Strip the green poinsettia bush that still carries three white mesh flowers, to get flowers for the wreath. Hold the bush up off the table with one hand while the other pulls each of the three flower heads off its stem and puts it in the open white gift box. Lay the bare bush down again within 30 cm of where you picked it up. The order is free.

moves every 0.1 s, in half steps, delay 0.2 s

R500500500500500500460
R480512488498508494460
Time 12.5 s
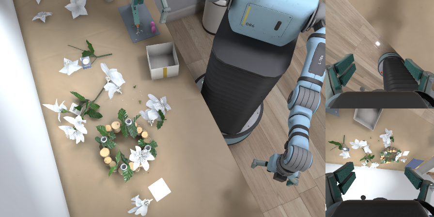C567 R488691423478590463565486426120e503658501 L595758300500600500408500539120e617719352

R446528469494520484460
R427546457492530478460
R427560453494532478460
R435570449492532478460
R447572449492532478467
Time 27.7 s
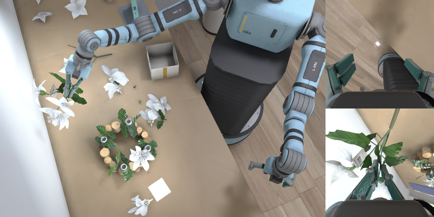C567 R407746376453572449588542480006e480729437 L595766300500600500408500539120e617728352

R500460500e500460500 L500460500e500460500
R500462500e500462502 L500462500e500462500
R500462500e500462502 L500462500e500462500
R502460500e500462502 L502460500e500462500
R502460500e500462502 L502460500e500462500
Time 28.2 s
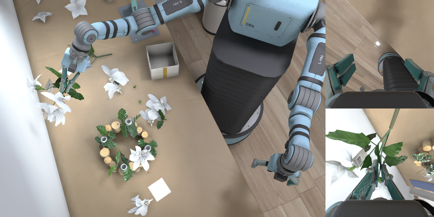C567 R407735376453572449588542480006e480718437 L595756300500600500408500539120e617717352

R500460500e500462502 L502462500e500462500
R500462500e500462502 L500462502e500462500
R500458500e500460502 L500458502e500460500
R500456500e500458502 L500458500e500458500
R500458502e500460502 L500460500e500458500
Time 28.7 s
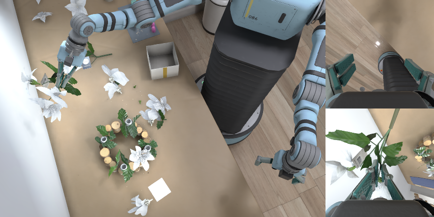C567 R407725376453572449588542480006e480708437 L595746300500600500408500539120e617707352

R502458500e500460502 L500460500e500458500
R502460500e500460502 L502460500e500460500
R500456500e500458500 L502456500e500456500
R500456500e500458500 L500456500e500458500
R500458500e500460502 L500460500e500460500
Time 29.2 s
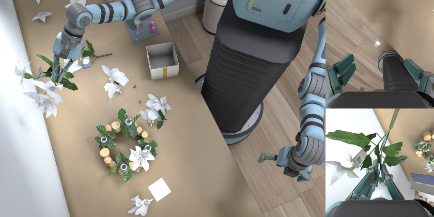C567 R408714376453572449588542480006e480697437 L595734300500600500408500539120e617696352

R502462500e500462502 L500462500e500462500
R500462500e500462502 L500462500e500462500
R500462500e500462502 L500462500e500462500
R500460500e500462502 L502460502e500462500
R502462500e500462504 L502462500e500462500
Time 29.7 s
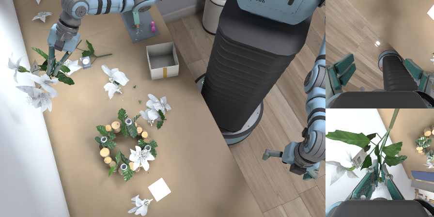C567 R407703376453572449588542480006e480686437 L595724300500600500408500539120e617685352

R502470502e502466506 L502472500e502466502
R500480500e500476504 L500482500e500474502
R500488500e500486502 L500490500e500488502
L500496502
R500498500
